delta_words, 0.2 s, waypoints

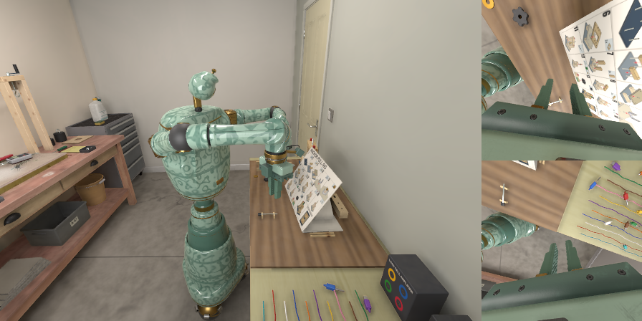R 95 412 635, 0 100 0, 53 0 -85, 17. L 204 525 1136, 6 100 -5, 83 -8 -55, 34. Base. Camera 765, -2 41 91, 100 5 0

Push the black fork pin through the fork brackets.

R right 0 L left 32 down 32 near 41 tipaway 1 cw 12 tipright 6 B500500500
